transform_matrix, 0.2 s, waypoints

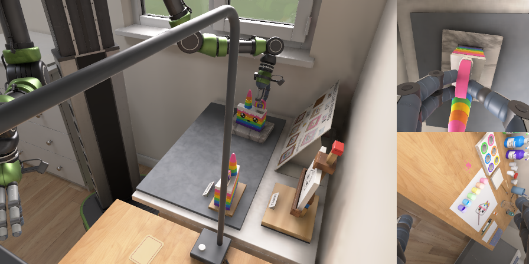R 565 -386 296, 62 -19 -76, 77 -1 64, 126, tips 0 -75 146, 12 74 147, -12 74 147. L 341 591 186, -7 10 -99, 44 -89 -12, 7, tips 0 12 143, 12 -12 145, -12 -13 145. Base. Camera 1114 -273 835, -67 45 -59, 56 83 0
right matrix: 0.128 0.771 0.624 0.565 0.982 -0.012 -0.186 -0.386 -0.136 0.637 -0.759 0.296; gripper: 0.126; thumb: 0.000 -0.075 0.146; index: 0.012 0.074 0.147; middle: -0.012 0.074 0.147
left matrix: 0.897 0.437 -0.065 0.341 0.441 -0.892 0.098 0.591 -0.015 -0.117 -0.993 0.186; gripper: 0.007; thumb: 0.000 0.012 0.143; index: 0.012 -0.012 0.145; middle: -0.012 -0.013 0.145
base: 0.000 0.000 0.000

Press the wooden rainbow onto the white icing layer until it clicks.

right matrix: 0.128 0.771 0.623 0.565 0.982 -0.012 -0.186 -0.386 -0.136 0.636 -0.759 0.296
left matrix: 0.897 0.437 -0.066 0.341 0.441 -0.892 0.097 0.590 -0.016 -0.117 -0.993 0.175; gripper: 0.000; thumb: 0.000 -0.015 0.127; index: 0.012 0.012 0.133; middle: -0.012 0.011 0.134
